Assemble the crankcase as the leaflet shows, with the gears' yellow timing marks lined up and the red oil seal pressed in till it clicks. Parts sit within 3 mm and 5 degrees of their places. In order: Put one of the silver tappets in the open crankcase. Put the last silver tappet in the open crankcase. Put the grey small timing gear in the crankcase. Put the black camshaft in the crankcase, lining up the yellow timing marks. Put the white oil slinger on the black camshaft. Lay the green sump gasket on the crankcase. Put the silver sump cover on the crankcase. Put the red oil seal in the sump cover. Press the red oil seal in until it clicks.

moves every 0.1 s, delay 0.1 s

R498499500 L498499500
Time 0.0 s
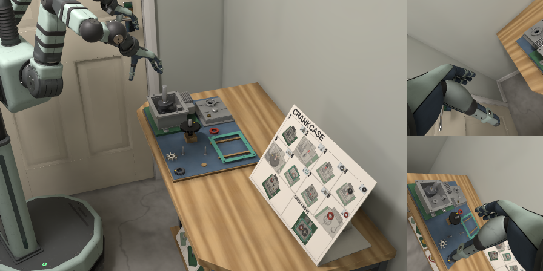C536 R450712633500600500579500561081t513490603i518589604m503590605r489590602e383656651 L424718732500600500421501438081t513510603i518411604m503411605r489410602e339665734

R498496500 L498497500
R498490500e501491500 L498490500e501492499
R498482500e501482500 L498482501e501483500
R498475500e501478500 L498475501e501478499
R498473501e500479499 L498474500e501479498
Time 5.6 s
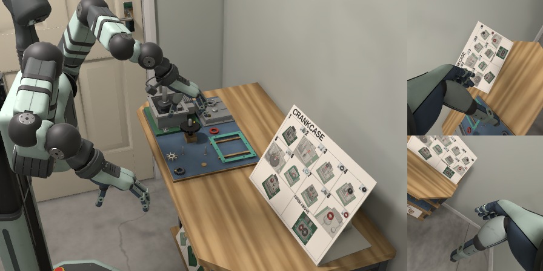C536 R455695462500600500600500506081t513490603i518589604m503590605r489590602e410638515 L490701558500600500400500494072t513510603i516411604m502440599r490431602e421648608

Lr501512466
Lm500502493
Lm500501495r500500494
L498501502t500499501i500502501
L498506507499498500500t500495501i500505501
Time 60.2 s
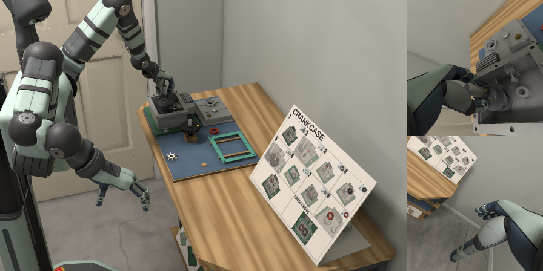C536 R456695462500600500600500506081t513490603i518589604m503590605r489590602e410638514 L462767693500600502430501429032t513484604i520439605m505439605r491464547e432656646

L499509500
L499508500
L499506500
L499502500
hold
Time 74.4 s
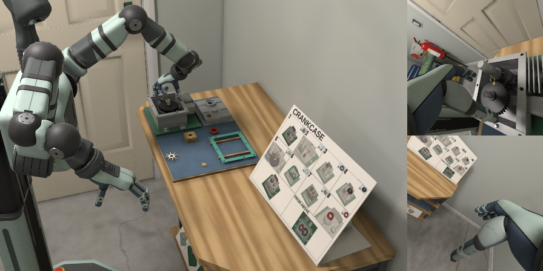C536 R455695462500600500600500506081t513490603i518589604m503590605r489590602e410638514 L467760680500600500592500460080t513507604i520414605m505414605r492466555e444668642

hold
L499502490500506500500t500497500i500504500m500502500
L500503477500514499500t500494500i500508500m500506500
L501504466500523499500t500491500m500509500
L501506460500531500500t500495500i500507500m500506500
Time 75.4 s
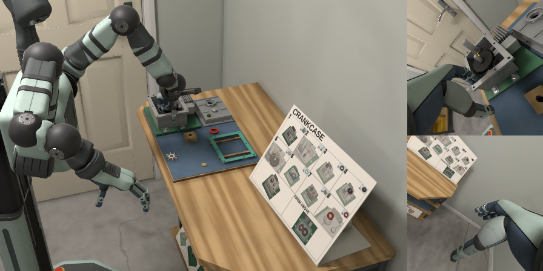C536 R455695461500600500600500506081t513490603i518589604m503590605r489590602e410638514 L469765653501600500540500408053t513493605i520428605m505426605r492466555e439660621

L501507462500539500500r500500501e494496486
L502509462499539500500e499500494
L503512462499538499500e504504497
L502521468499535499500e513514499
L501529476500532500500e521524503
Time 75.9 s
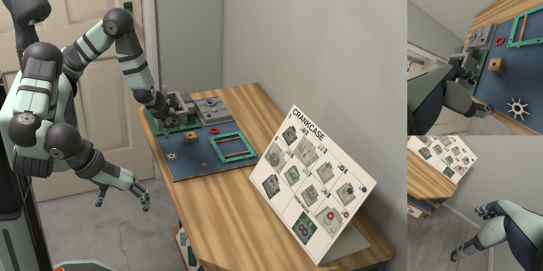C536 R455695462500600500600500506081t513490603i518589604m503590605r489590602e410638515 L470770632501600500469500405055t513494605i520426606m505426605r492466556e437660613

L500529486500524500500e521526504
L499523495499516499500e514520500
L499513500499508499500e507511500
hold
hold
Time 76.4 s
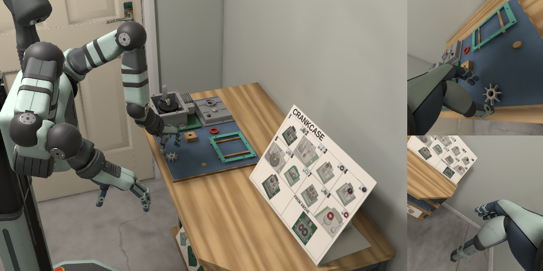C536 R456695462500600500600500506081t513490603i518589604m503590605r489590602e410638515 L471782625501600500435501424056t513495605i520426606m505426605r492466555e445670613

hold
L500508501t500498500m500502501
L500516500501499500500t500495500i500503500m500505501e512518501
L500517500m500505500e513520504
L499514500500500500500t500496500i500503500m500505500e510516505
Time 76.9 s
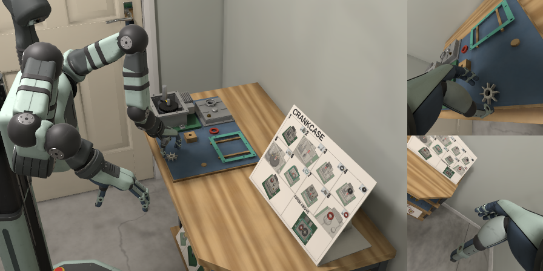C536 R455695462500600500600500506081t513490603i518589604m503590605r489590602e410638514 L471785625501600500435501424053t513493605i519427606m505428606r492466555e448673614

Lt500496500i500504500m500506500
L499502501t500496500m500505500
Lt500496500i500504500m500506500
Lt500496500i500505500m500506500
Lt500496500m500506500
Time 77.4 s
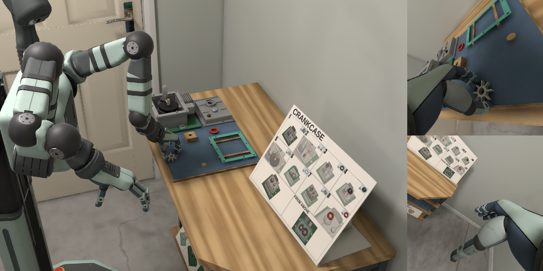C536 R455695462500600500600500506081t513490603i518589604m503590605r489590602e410638515 L471789625501600500435501424039t513487605i519432606m505437606r492466555e450678615

Lt500496500i500505500m500506500
Lt500496500i500506500m500506500
Lt500496500i500506500m500506500
Lt500495500i500506500m500506500
Lt500495500i500507500m500506500
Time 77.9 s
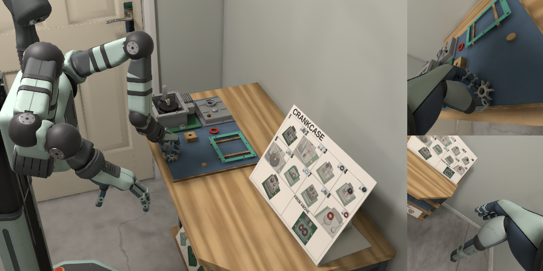C536 R455695462500600500600500506081t513490603i518589604m503590605r489590602e410638515 L471789625501600500435501424025t513481605i519441606m505446606r492466555e450678615

Lt499500500i500507500m500501500
Li500507500m500501499
Lt500497499i500502499m500503498
Lt501490498i500502499m500505498r500500499
Lt502486497i500503498m500506498r500500497
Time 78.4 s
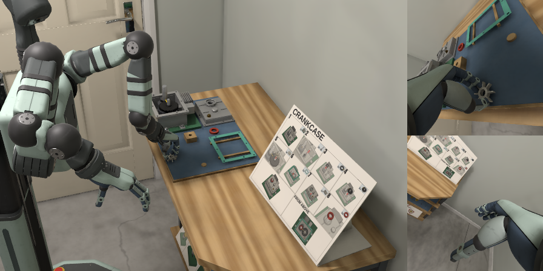C536 R455695462500600500600500506081t513490603i518589604m503590605r489590602e410638515 L471789625501600500435501424020t512481605i520448606m505449606r492466555e450678615

Lt501485496i499505498m500507497
Lt501487497i499506498
Lr500500498
L499498500r500500498
L499491501
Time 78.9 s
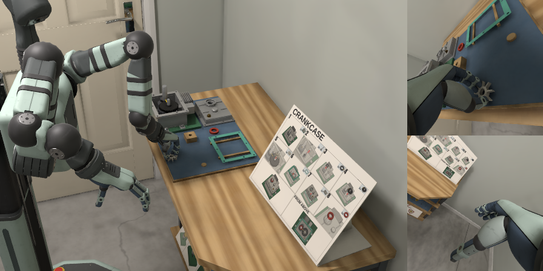C536 R455695462500600500600500506081t513490603i518589604m503590605r489590602e410638515 L471789625501600500435501424016t513477604i520448605m506450605r492466552e450678615

L499482501m499507498r500500498
L499472501500503500500
L498465503500507500500
L498457511500511500500r500499498
L498453521500514501500
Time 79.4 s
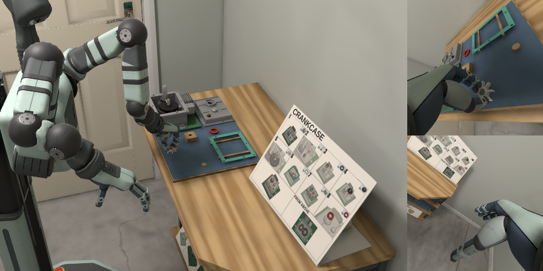C536 R456695462500600500600500506081t513490603i518589604m503590605r489590602e410638515 L471778625501600501432501427016t513478604i520448605m506450606r492466550e444667618

L497459536500517501500
L495471547500520500500
L495483554500521500500r500499499e454497597
L496492557500520500500e444514601
L495497558500519500500
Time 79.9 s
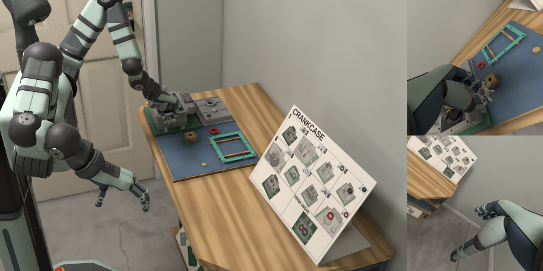C536 R455695462500600500600500506081t513490603i518589604m503590605r489590602e410638515 L470760645501600501412501452016t513478604i520448605m506450606r492465548e423652654

L494498556500519500500e432532570
L495500545500516500500e458507524
L496499535501512500500e488485489
L498497529502509500500e500483483
L499497524501506500500e501491490
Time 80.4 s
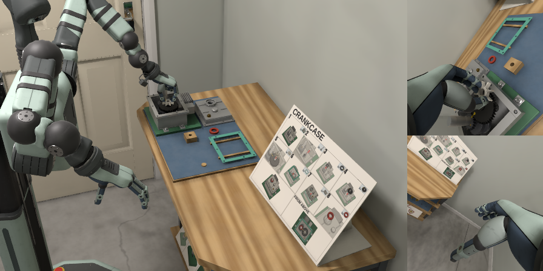C536 R455694463500600500600500506081t513490603i518589604m503590605r489590602e411638514 L467759672501600500402501480016t513478604i520448605m506450606r492464547e398658679

L498499522500504500500e502496494
L497499515500503500500e502498497
Le502499499
hold
hold
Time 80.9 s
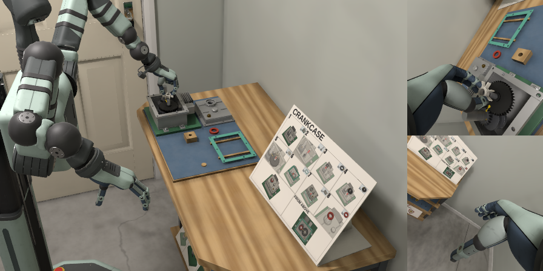C536 R455694462500600500600500506081t513490603i518589604m503590605r489590602e410638514 L467759681501600501401501488016t513478604i520448605m506450606r492464547e398655676

hold
hold
hold
hold
L499499499
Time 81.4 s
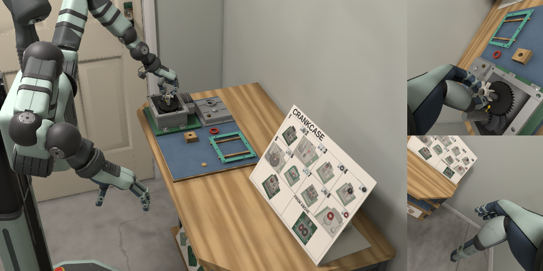C536 R455695462500600500600500506081t513490603i518589604m503590605r489590602e411638514 L467759681500600501401501487016t513478604i520448605m506450606r492464547e398655676

hold
hold
hold
L498505500501501499500e505503501
L498510501503502498500e509504501
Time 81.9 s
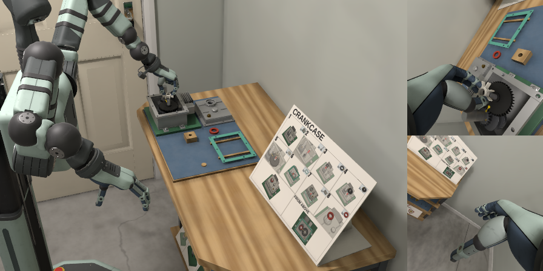C536 R455695462500600500600500506081t513490603i518589604m503590605r489590602e411638514 L467759681501600501401501488016t513478604i520448605m506450606r492464547e398655676

L498511501t502488497m499507497e511504501
L499509500e511503500
L499509500e511504499
L499510499e512505500
L499511500e513505500
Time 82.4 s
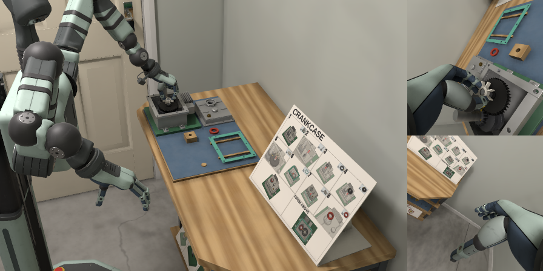C536 R455695462500600500600500506081t513490603i518589604m503590605r489590602e411638514 L467765681502600504401502489016t514478605i519448605m505450606r492464547e403657676

L499510500500500499500e512505501
L499506500
hold
hold
Lt500491498i500504499m500505498
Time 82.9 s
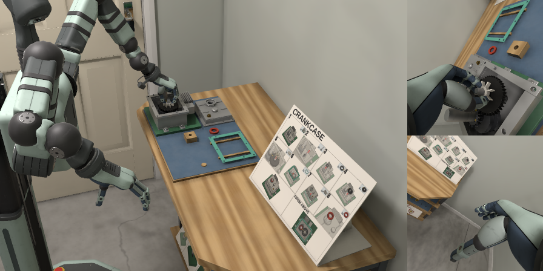C536 R455695462500600500600500506081t513490603i518589604m503590605r489590602e411638514 L467768681503600504401503489016t514478605i519448605m505450606r492464547e408659676

L499500499t500497499i500501499m500502499
Lt500501500i500499500m500499500
hold
Lt500501500i500499500m500499500
Li500499500m500499500
L499500500t500503500i500496500m500496500
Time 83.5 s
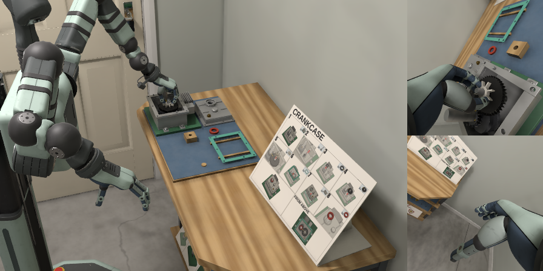C536 R455695462500600500600500506081t513490603i518589604m503590605r489590602e411638514 L467768681503600504401503489019t514479605i520447605m505449606r492464547e408659676

Lt500507500i500491500m500490500r500501502
Lt499511500i500488500m499483499r500501504
Lt499512499m500488499r500501504
Lt499505500m500494500r500501505
Lt500499500i500499500r500501504
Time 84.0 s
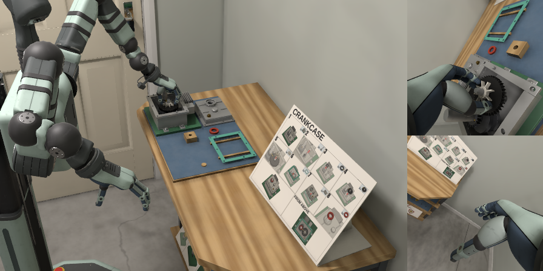C536 R455695462500600500600500506081t513490603i518589604m503590605r489590602e411638514 L467768681503600504401503489042t513489604i520435605m505434605r492465550e408659676

Lt500496500m500501500r500500503
Lr500500502
hold
hold
L499490500e502491489
L499481500e504483479
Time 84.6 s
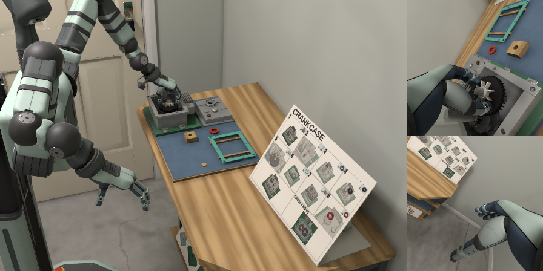C536 R455694462500600500600500506081t513490603i518589604m503590605r489590602e411638514 L467768681503600504401503489041t513488604i520434605m505434605r492466555e408659676

L499478499e504481475
L499481499e504485478
L499488500e503491486
hold
hold
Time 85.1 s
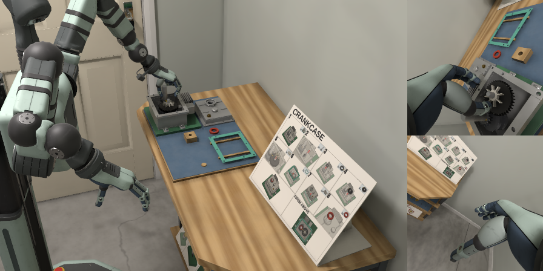C536 R455695462500600500600500506081t513490603i518589604m503590605r489590602e411638515 L467759681503600504401503489041t513488604i520434605m505434605r492466555e409652666

hold
hold
Lt500502501i500497501m500504499
Lt500509501i498489501m499517490
Lt500517500i496482500m499527473
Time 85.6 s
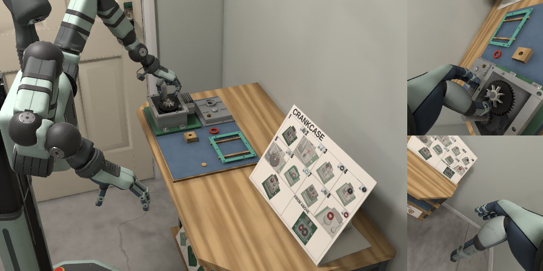C536 R455695462500600500600500506081t513490603i518589604m503590605r489590602e411638514 L467759681503600504401503489041t513488604i520433605m505435605r492466555e409651666

Lt500519499i495481498m500522465
Lt500515498i495488497m501512472
Lm501501486
Lm501501493
Lm500500496
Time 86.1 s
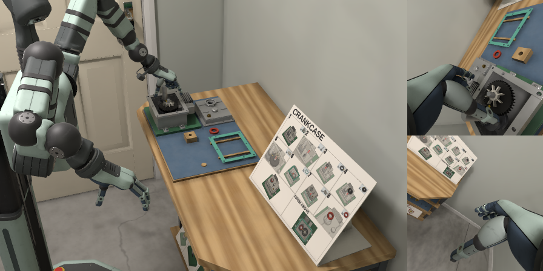C536 R455695462500600500600500506081t513490603i518589604m503590605r489590602e411638514 L467759681503600504401503489060t513510603i513412604m505463566r492466555e409651666

hold
L500500499t500498501i500507502
L507502496t500495501i500511497
L515505492500499500500t500492501i500513493
L525509487500498501500t500490497i500511488
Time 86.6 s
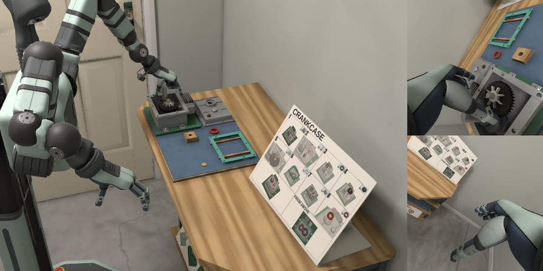C536 R455694462500600500600500506081t513490603i518589604m503590605r489590602e411638514 L468760680503600504401503489056t513509604i513418605m505463563r492466555e410652665

L533512483500497501500t500490494i500509490
L539514479499497500500t500493494i500509494
L543515477499496500500i501509498
L545515476500496500500t501502491i500503499
L545516476500496500500t500499489i501504500
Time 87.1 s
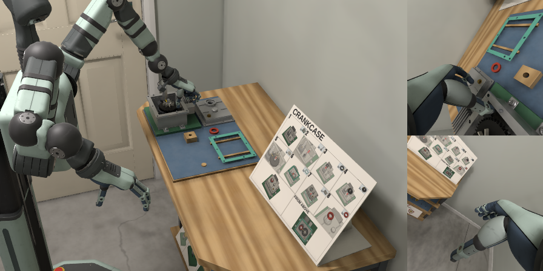C536 R456695462500600500600500506081t513490603i518589604m503590605r489590602e411638514 L487767671501600503401502484032t513494604i513436592m505463563r492466555e428658658

L544516476499495500500t500494491i500502500
L544516477499495500500t500491494
L545516477500496499500t501490497
L545516477500496499500t500498499i501504499
L545515477499496500500t500493498i501510496m500500498r500500498
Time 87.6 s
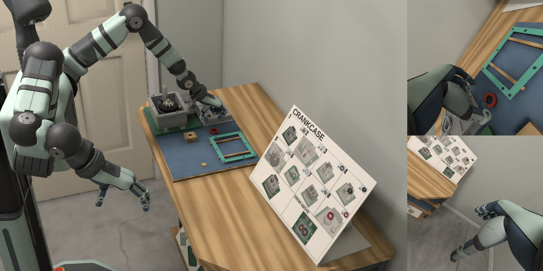C536 R455695462500600500600500506081t513490603i518589604m503590605r489590602e410638515 L512775658501600502403501476023t513486591i514439591m505463563r492466555e445671646

L544515477499496500500t500500499i500499500m500501500r500500501
L540514480500497500500t500498500r500500501
L534512483500497499500m500500501r500500501
L525508487500498499500
L516505491
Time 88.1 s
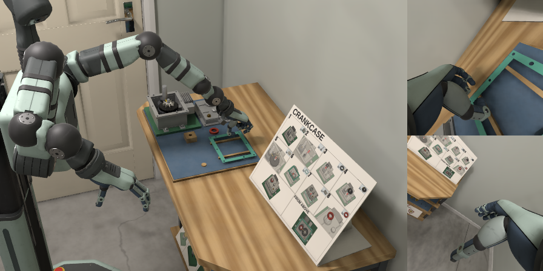C536 R456695462500600500600500506081t513490603i518589604m503590605r489590602e410638515 L535783647500600501405500469018t513483590i514440591m505464562r492466556e455690636

L507502496
hold
L499499501
hold
L499500501
L500507501
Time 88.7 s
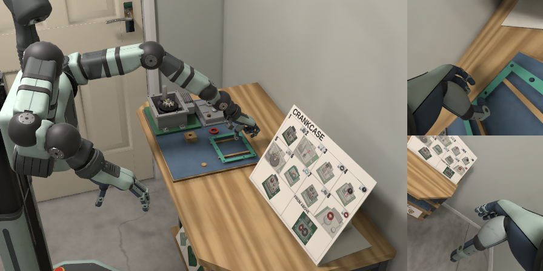C536 R455695462500600500600500506081t513490603i518589604m503590605r489590602e410638515 L539785644501600501405501469019t513482591i514439591m505463562r492466556e457695634

L500513501
L500514501
L500511501
L499506501
L498501500500500499500
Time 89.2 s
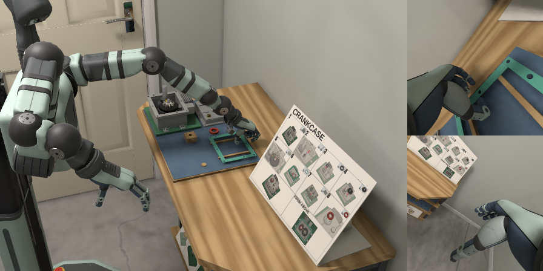C536 R456695462500600500600500506081t513490603i518589604m503590605r489590602e410638514 L540791645500600501405501469019t513482591i514439591m505463562r492466556e458701634

L498499500
hold
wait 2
L499499501
L499499502
hold
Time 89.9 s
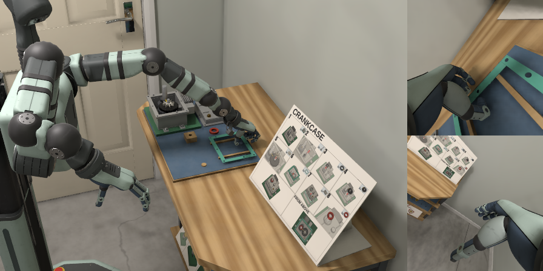C536 R455695462500600500600500506081t513490603i518589604m503590605r489590602e410638514 L540791645501600501405501469019t513482591i514439591m505463562r492466556e458701634

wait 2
Lt501497500i500503500
Lt501495500i500505500
hold
Li501505500
Lt500498500i500505500
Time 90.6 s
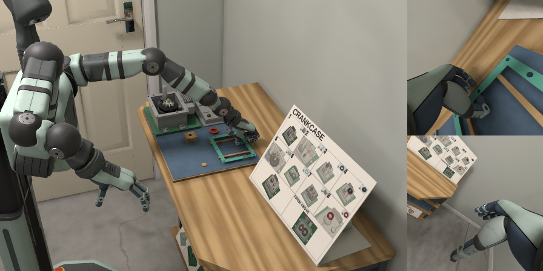C536 R455695462500600500600500506081t513490603i518589604m503590605r489590602e410638514 L540791645501600501405501469013t514479591i514443591m505463562r492466556e458701634

hold
Lt500498500i500505500
Lt500497500i500505500
Li501505500
Lt500497500i500505500
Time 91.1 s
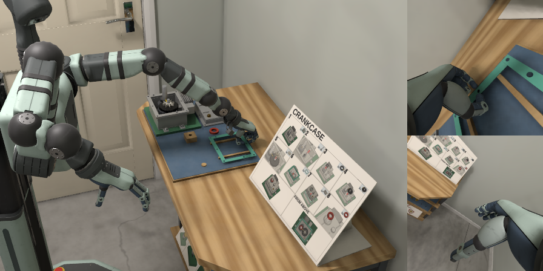C536 R455695462500600500600500506081t513490603i518589604m503590605r489590602e410638514 L540791645501600501405501469006t514475591i515450592m505464562r492466556e458701634

Lt500501499i500501499
Lt501498498i501502498m500500499r500500499
Lt501497498i501503498m500500497r500500497
hold
Lt500497499i500504499m500500497
Lt500496499m500500497r500500498
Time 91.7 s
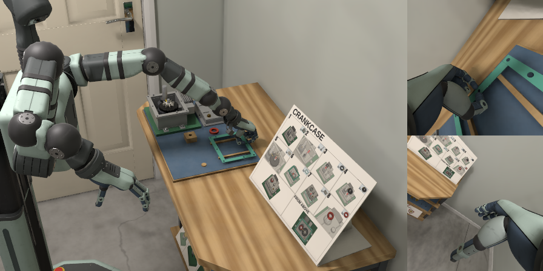C536 R455695462500600500600500506081t513490603i518589604m503590605r489590602e410638514 L540791645501600501405501469004t515474590i516452591m505463560r492466553e458701634

Lr500500498
Lm500500497r500500498
hold
L498497501m500500498r500499498
L499492501
